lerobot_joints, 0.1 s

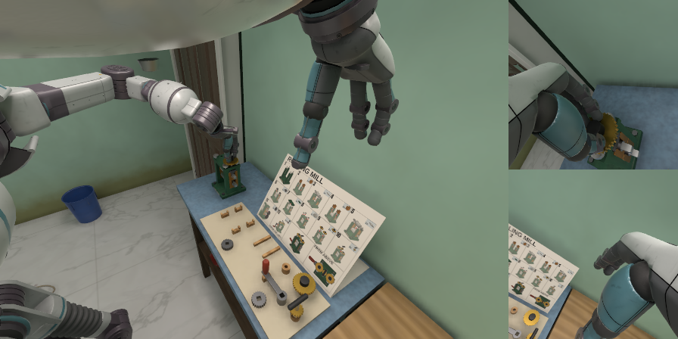R joints 14 120 20 118 -79 60 -140, 578 -381 565, 0 0 -100, 100 0 0, 119, tips 21 -14 152, 30 130 154, 6 130 155. L joints 105 47 -100 113 49 -94 110, 698 216 216, 2 2 -100, -75 -66 -3, 20, tips 22 -37 153, 34 -78 155, 9 -78 155. Torso joints 528. Camera 310 -566 721, 46 70 -56, 83 -55 -1
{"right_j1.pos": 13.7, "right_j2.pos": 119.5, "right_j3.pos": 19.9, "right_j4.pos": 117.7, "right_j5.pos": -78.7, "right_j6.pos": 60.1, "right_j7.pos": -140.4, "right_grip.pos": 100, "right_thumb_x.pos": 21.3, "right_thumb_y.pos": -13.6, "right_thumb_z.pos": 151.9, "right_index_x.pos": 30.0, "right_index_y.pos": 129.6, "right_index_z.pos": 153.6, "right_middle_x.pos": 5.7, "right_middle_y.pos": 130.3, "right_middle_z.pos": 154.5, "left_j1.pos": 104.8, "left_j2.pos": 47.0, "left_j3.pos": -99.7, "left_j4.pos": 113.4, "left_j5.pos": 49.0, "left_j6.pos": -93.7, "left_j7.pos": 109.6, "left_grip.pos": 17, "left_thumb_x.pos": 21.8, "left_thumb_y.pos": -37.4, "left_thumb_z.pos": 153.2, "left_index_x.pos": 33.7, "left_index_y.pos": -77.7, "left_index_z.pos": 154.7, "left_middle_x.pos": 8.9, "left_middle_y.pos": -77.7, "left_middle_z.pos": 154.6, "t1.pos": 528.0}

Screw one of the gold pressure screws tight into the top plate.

{"right_j1.pos": 13.7, "right_j2.pos": 119.6, "right_j3.pos": 20.0, "right_j4.pos": 117.7, "right_j5.pos": -78.7, "right_j6.pos": 60.1, "right_j7.pos": -140.4, "right_grip.pos": 100, "right_thumb_x.pos": 21.2, "right_thumb_y.pos": -13.5, "right_thumb_z.pos": 151.9, "right_index_x.pos": 30.0, "right_index_y.pos": 129.5, "right_index_z.pos": 153.6, "right_middle_x.pos": 5.7, "right_middle_y.pos": 130.2, "right_middle_z.pos": 154.5, "left_j1.pos": 105.6, "left_j2.pos": 52.4, "left_j3.pos": -100.9, "left_j4.pos": 116.5, "left_j5.pos": 45.5, "left_j6.pos": -79.5, "left_j7.pos": 92.9, "left_grip.pos": 2, "left_thumb_x.pos": 23.8, "left_thumb_y.pos": -64.4, "left_thumb_z.pos": 143.2, "left_index_x.pos": 31.7, "left_index_y.pos": -64.7, "left_index_z.pos": 149.7, "left_middle_x.pos": 7.9, "left_middle_y.pos": -65.7, "left_middle_z.pos": 148.6, "t1.pos": 528.0}
